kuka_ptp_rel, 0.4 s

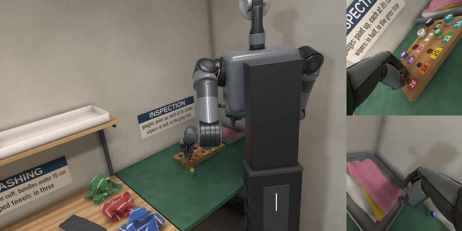R joints 19 8 -57 88 -20 -89 98, 512 6 113, 10 6 -99, 82 -56 5, 11, tips 17 27 124, 25 66 125, 6 43 74, -13 40 67. L joints -55 13 -11 123 -21 -32 36, 259 333 52, 3 6 -100, -95 -30 -5, 6, tips 17 -36 123, 24 -57 124, 6 -59 125, -14 -42 56. Torso joints 789. Base. Camera -1007 341 770, 94 4 -34, -1 -99 -13

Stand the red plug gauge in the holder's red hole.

R: GRIP(11.7)
L: PTP_REL {A1 0.29, A2 -0.23, A3 0.07, A4 -0.67, A5 -0.13, A6 0.37, A7 0.00}
L: GRIP(0.0)
